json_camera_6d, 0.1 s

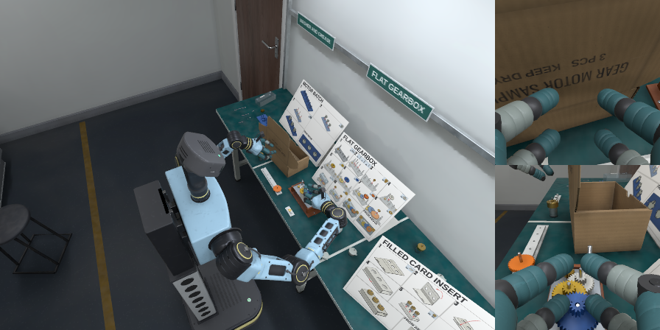R 290 118 1406, -42 -47 78, 89 -37 25, 4, tips 19 -10 131, 19 10 131, -19 14 131, -19 -14 131. L 118 -72 1507, 80 21 56, 25 73 -63, 28, tips 19 23 131, 19 -22 131, -19 -22 131, -19 22 131. Base. Camera 1259, -4 -64 -76
{"right": {"position": [0.290, 0.118, 1.406], "rotation": [-0.169, -0.801, -0.574, 0.893, -0.371, 0.255], "gripper": 0.004, "thumb": [0.019, -0.010, 0.131], "index": [0.019, 0.010, 0.131], "middle": [-0.019, 0.014, 0.131], "ring": [-0.019, -0.014, 0.131]}, "left": {"position": [0.118, -0.072, 1.507], "rotation": [0.544, -0.645, -0.537, 0.248, 0.735, -0.631], "gripper": 0.028, "thumb": [0.019, 0.023, 0.131], "index": [0.019, -0.022, 0.131], "middle": [-0.019, -0.022, 0.131], "ring": [-0.019, 0.022, 0.131]}, "base": [0.000, 0.000, 0.000]}

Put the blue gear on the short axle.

{"right": {"position": [0.290, 0.115, 1.401], "rotation": [-0.169, -0.801, -0.575, 0.893, -0.371, 0.255], "gripper": 0.014, "thumb": [0.019, -0.015, 0.132], "index": [0.019, 0.015, 0.131], "middle": [-0.019, 0.016, 0.131], "ring": [-0.019, -0.016, 0.131]}, "left": {"position": [0.147, -0.004, 1.479], "rotation": [0.547, -0.627, -0.554, 0.204, 0.742, -0.638], "gripper": 0.029, "thumb": [0.019, 0.023, 0.131], "index": [0.019, -0.022, 0.131], "middle": [-0.019, -0.023, 0.131], "ring": [-0.019, 0.022, 0.131]}, "base": [0.000, 0.000, 0.000]}
